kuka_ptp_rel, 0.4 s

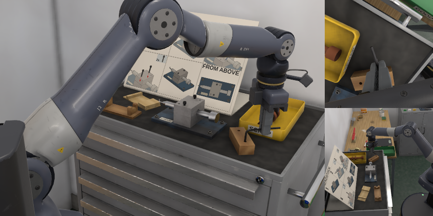R joints 68 53 47 0 79 18, 287 -560 61, 2 -2 -100, -100 -7 -1, 4. Torso joints 531. Base. Camera -567 -170 526, 90 -13 -42, -14 -99 2

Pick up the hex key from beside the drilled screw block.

PTP_REL {A1 -5.26, A2 -1.23, A3 -2.58, A4 -0.06, A5 4.00, A6 -13.52}
GRIP(0.4)
